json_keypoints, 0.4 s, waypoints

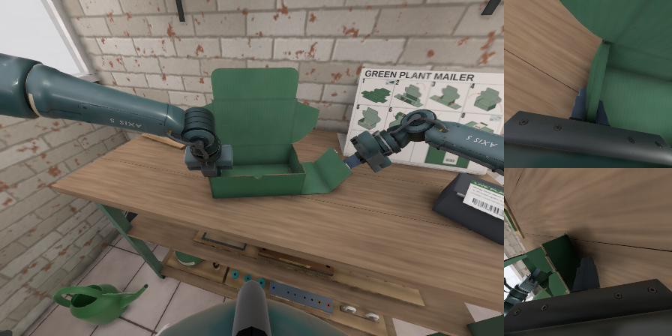R 525 -269 26, 11 67 -73, -16 -72 -68, 0. L 505 107 24, 42 3 -91, 5 -100 -1, 9. Base. Head 0 38. Camera 115 0 351, 79 0 -62, 0 -100 0
{"right": {"points": [511.4, -349.8, 113.9, 526.1, -262.0, 32.8, 522.9, -276.3, 19.2]}, "left": {"points": [453.9, 103.7, 132.2, 505.4, 92.6, 23.4, 503.8, 121.8, 23.6]}, "base": [0.0, 0.0, 0.000], "head": [-0.002, 0.663]}

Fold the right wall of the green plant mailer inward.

{"right": {"points": [509.9, -339.0, 123.8, 525.5, -246.3, 47.2, 520.8, -271.7, 23.5]}, "left": {"points": [453.0, 103.3, 128.3, 505.8, 93.3, 20.2, 504.2, 120.9, 20.4]}, "base": [0.0, -0.1, 0.000]}
